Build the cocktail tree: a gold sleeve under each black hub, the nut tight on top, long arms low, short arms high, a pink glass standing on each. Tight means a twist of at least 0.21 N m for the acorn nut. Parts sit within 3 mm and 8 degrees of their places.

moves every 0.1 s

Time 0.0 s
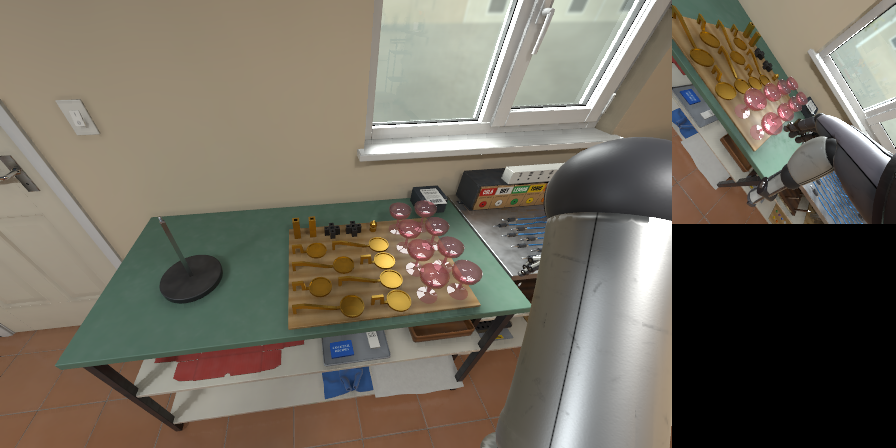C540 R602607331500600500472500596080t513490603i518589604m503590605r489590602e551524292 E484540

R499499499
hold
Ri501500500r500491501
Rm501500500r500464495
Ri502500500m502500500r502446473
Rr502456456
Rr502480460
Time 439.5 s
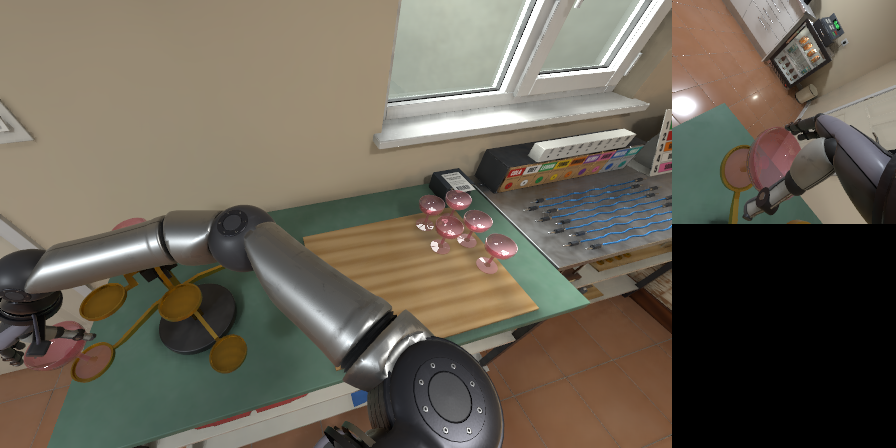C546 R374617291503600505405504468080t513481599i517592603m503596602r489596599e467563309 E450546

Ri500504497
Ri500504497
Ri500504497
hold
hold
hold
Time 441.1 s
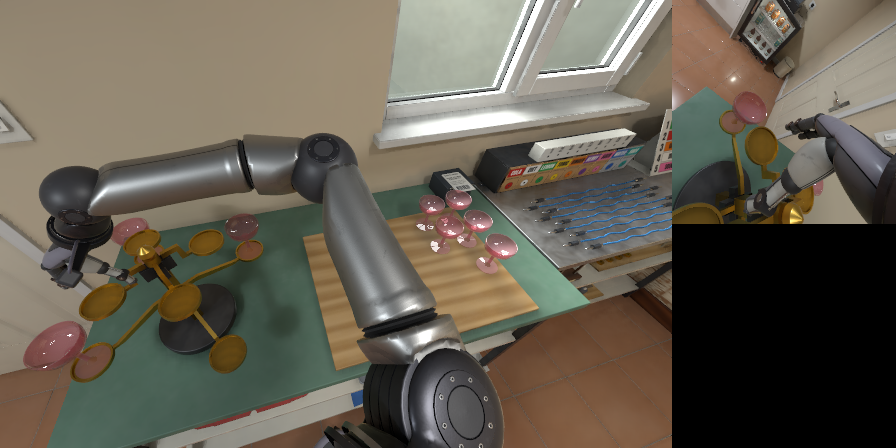C546 R401591311503600503400503501080t513483599i517593603m503597601r489597598e493546323 E450546

R564481536500522500500e565489514
R566484535500523499500e565495510
R567487533500523499500i500502499e564502507
R567490532499524499500e564508504
R568493531500524500500
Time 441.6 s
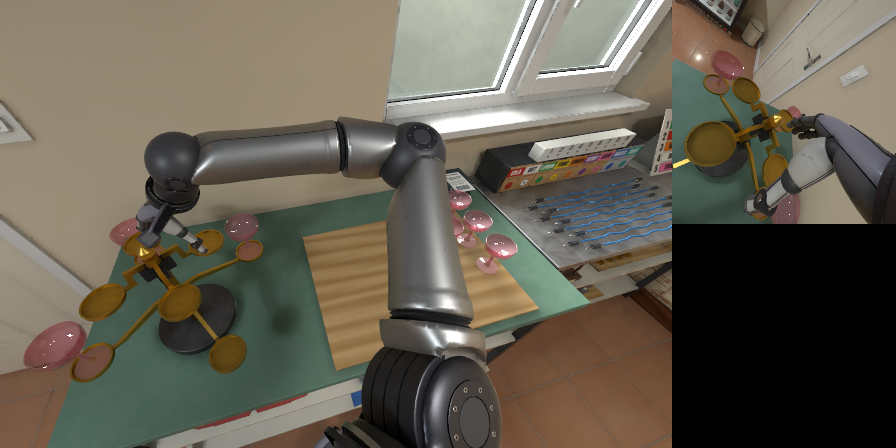C546 R430585327503600501407503535080t513483599i518596600m503597601r489597598e522544328 E450546

R568495530500525500500
R569497529500525499500
R570499528500525499500
R570502527500525499500
R570504526500526499500
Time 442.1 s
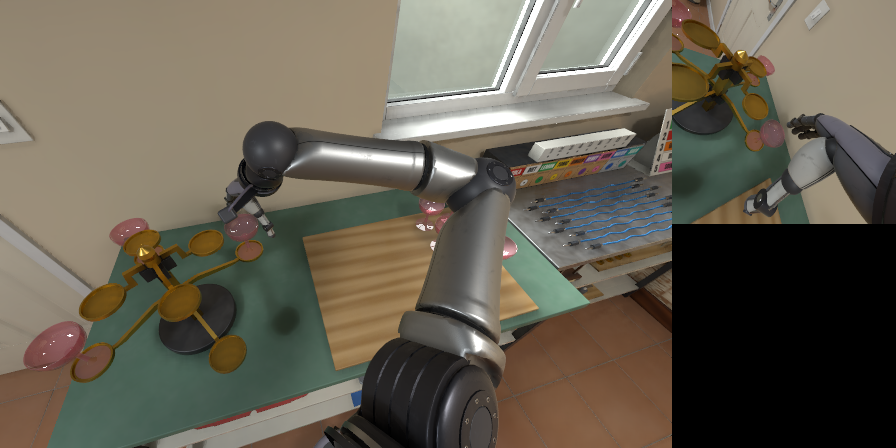C546 R460584340502600500426502568080t513483599i518596600m503597601r489597598e548555325 E450546

R570505524500526499500
R570507523500526499500
R570509522500527499500
R571510522500527499500e530547473
R571512521500528499500e525543471
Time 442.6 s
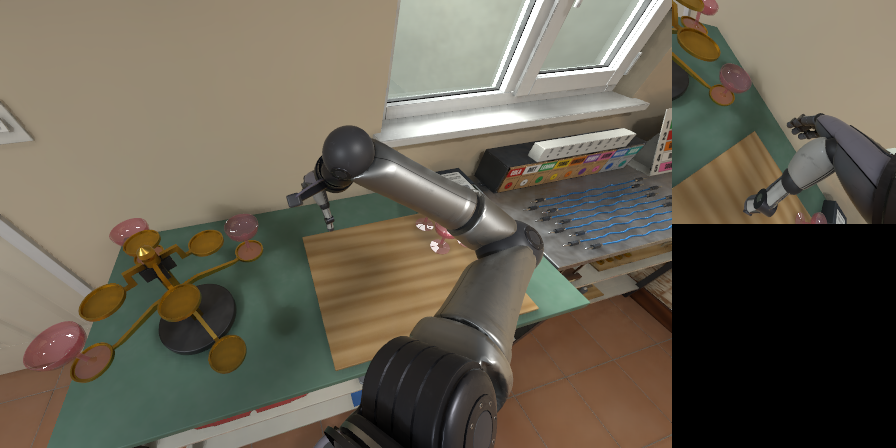C546 R491588350501600499459502591080t513483599i518596600m503597601r489597598e565577316 E450546

R571513519500528499500
R571515518500528499500
R571516517500528499500
R571517516500529499500e517522466
R570518515500529499500e518513466
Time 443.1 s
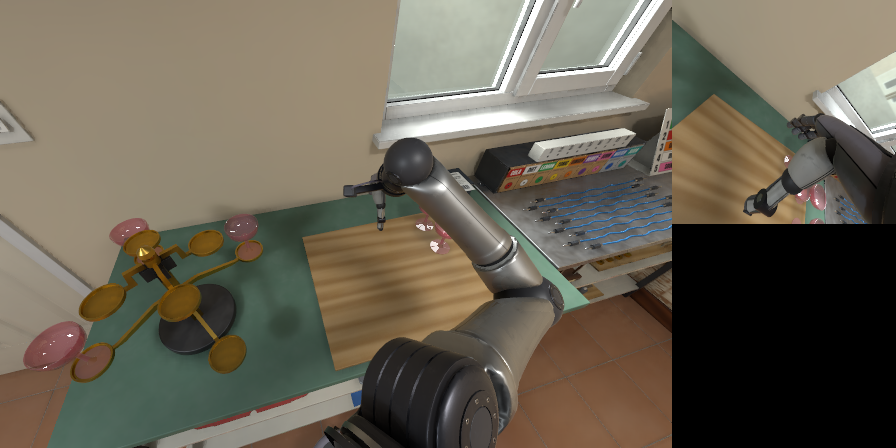C546 R522595358500600498501502600080t513483599i518596600m503597601r489597598e573593302 E450546

R570519515500529499500e519503466
R570519514500529499500e516502469
R569520513500530499500e514500471
R568521512501530499500e512496475
R567523512501531498500
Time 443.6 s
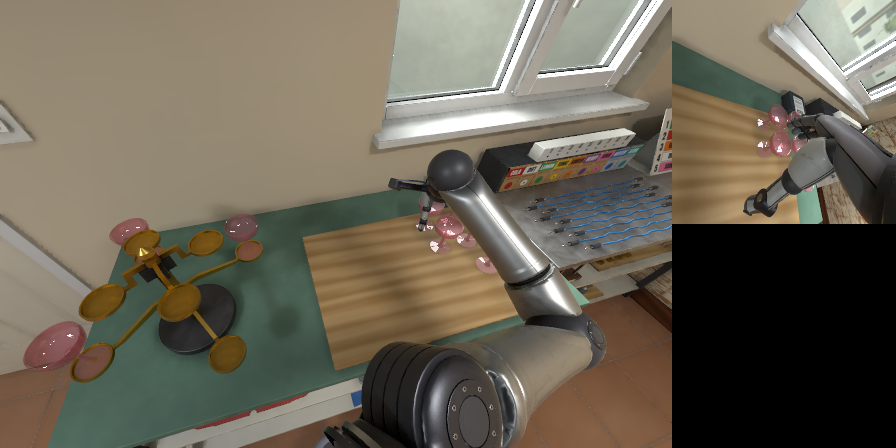C546 R553604364499600498544502590080t513483599i518596600m503597601r489597598e580594288 E450546

R567523511501531499500e509492483
R566524510500531499500e508490487
R565524509500531499500
R565525508500531499500
R564526508501532499500e502490504
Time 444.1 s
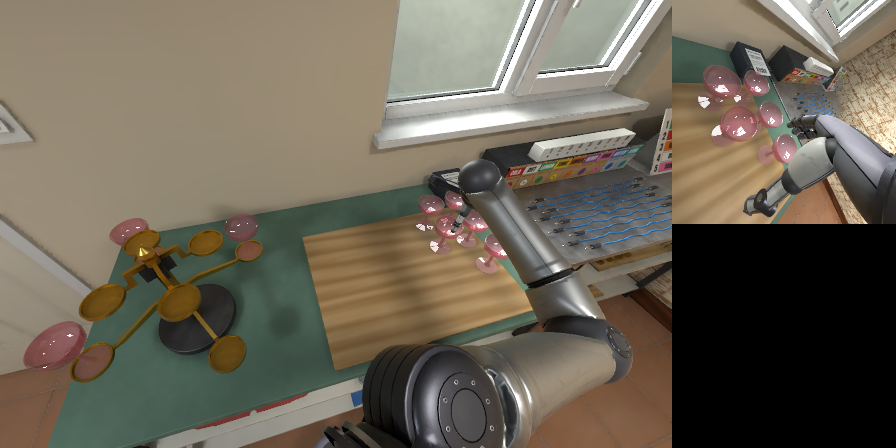C546 R582615369498600499581502559080t513483599i518596600m503597601r489597598e583591284 E450546

R563527508501532499500e500489510
R561527507501533499500
R559527506500533499500
R554527506500531498500
R542523505500525498500e491490525
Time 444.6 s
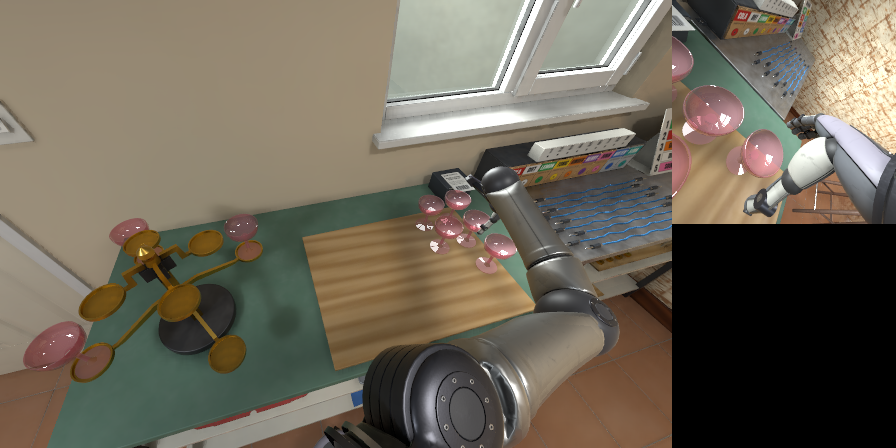C546 R609628372499600500599501514080t513483599i518596600m503597601r489597598e581588290 E450546

R529518503501518498500e493490520
R515510501501510499500
hold
hold
hold
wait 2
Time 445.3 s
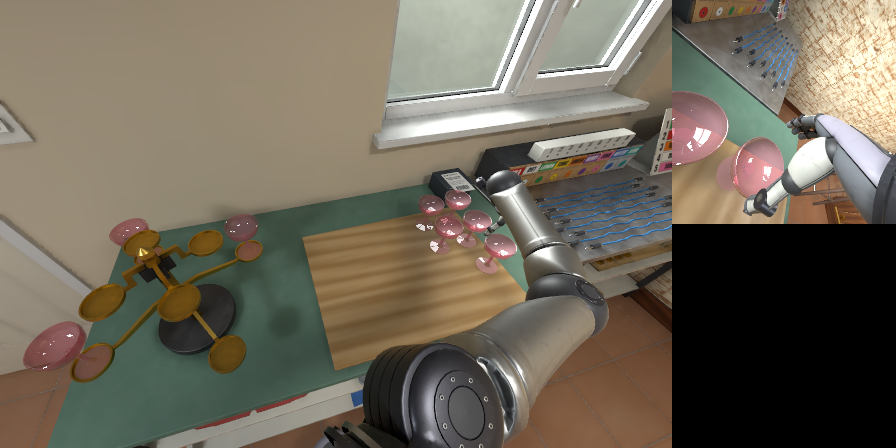C546 R615632372500600501600500502080t513483599i518596600m503597601r489597598e579585295 E450546

R498499501
R497499501
R497500501
hold
R498499500
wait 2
